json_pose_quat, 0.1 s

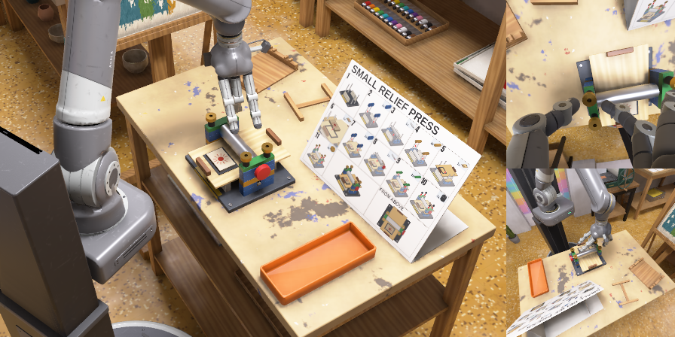R 556 13 172, 0 0 -100, -60 -80 0, 35, tips 0 -30 176, 30 120 161, 0 28 178, -30 125 157. Base. Camera -530 -834 1305, 57 41 -71, 58 -81 0
{"arm": {"position": [0.556, 0.013, 0.172], "rotation": [0.000, -0.949, 0.315, -0.001], "gripper": 0.035, "thumb": [0.000, -0.030, 0.176], "index": [0.030, 0.120, 0.161], "middle": [0.000, 0.028, 0.178], "ring": [-0.030, 0.125, 0.157]}, "base": [0.000, 0.000, 0.000]}

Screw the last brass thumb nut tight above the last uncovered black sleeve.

{"arm": {"position": [0.556, 0.013, 0.171], "rotation": [0.001, -0.949, 0.315, -0.001], "gripper": 0.036, "thumb": [0.000, -0.031, 0.176], "index": [0.030, 0.125, 0.157]}}
